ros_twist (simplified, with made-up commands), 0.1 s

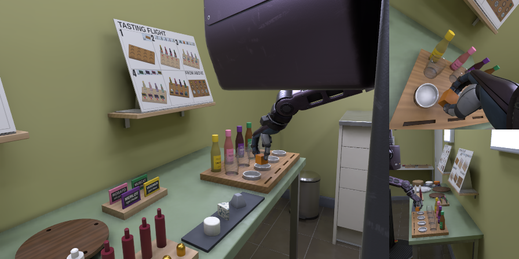R 473 -347 941, -1 0 -100, 100 -7 -1, 25, tips 13 20 104, 20 57 105, 5 57 105, -8 35 47, -18 35 43. Base. Camera -114 217 1178, 87 -47 -18, -48 -87 -4

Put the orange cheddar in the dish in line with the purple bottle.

twist: {linear: {x: 0.062, y: -0.101, z: 0.001}, angular: {x: 0.02, y: -0.03, z: -0.75}}
gripper: {position: 0.010}
thumb: {thumb_x: 0.000, thumb_y: 0.000, thumb_z: 0.000}
index: {index_x: 0.000, index_y: 0.000, index_z: 0.000}
middle: {middle_x: 0.000, middle_y: 0.000, middle_z: 0.000}
ring: {ring_x: 0.000, ring_y: 0.000, ring_z: 0.000}
little: {little_x: 0.000, little_y: 0.000, little_z: 0.000}
cmd_vel: {linear: {x: 0.000, y: 0.000}, angular: {z: 0.00}}
